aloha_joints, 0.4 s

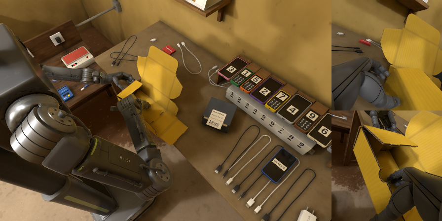R joints 25 34 -72 118 17 -68 39, 337 -28 871, -12 -6 -99, 79 60 -14, 81, tips 13 -9 103, 18 89 104, 3 91 105, -10 90 102, -23 88 86. L joints -16 44 -30 109 2 -1 101, 390 131 905, 23 -88 -41, -97 -25 -1, 49, tips 13 -8 105, 18 -69 106, 3 -70 105, -11 -70 102, -23 -71 92. Torso joints 851. Base. Camera 167 -533 1668, 29 46 -84, 77 -64 -9
[-0.276, 0.765, -0.517, 1.895, 0.028, -0.011, 1.766, 0.60, 0.013, -0.008, 0.105, 0.018, -0.069, 0.106, 0.003, -0.070, 0.105, -0.011, -0.070, 0.102, -0.023, -0.071, 0.092, 0.434, 0.601, -1.249, 2.060, 0.304, -1.190, 0.685, 1.00, 0.013, -0.009, 0.103, 0.018, 0.089, 0.104, 0.003, 0.091, 0.105, -0.010, 0.090, 0.102, -0.023, 0.088, 0.086, 0.851, 0.000, 0.000, 0.000]

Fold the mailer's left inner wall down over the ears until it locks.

[-0.202, 0.763, -0.550, 1.858, 0.049, -0.024, 1.780, 0.72, 0.023, -0.006, 0.105, 0.018, -0.076, 0.106, 0.003, -0.077, 0.105, -0.011, -0.077, 0.102, -0.023, -0.077, 0.091, 0.448, 0.580, -1.262, 2.000, 0.383, -1.198, 0.651, 0.85, 0.013, -0.005, 0.104, 0.018, 0.089, 0.104, 0.012, 0.080, 0.109, -0.010, 0.091, 0.102, -0.023, 0.088, 0.086, 0.849, 0.000, 0.000, 0.000]
